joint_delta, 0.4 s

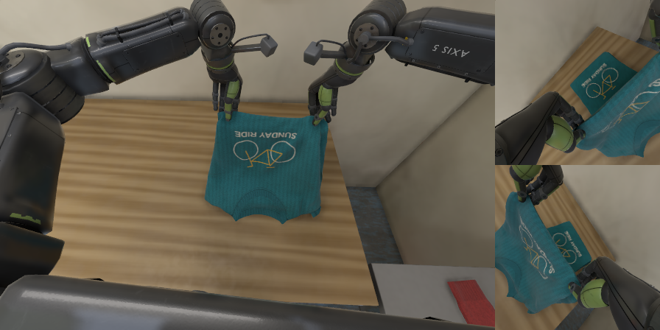R joints 108 36 -104 93 -83 73 -148, 502 -138 270, -34 -15 -93, 84 38 -38, 0, tips 27 50 120, 18 63 126, 5 50 123, -12 50 122, -27 52 109. L joints 93 28 -84 87 80 -89 53, 517 93 260, -38 5 -92, -92 10 38, 2, tips 13 -32 123, 21 -48 125, 3 -49 126, -13 -48 122, -28 -49 110. Torso joints 469. Base. Head 6 54. Camera 97 7 627, 58 6 -82, 10 -100 0

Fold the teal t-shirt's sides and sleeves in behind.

R543522521553531551529500t495528482i502471487m499493496r500500500l500500500 L532516525557539445538499t508459479i496523487m502515492r500501499l500500500 B500500500
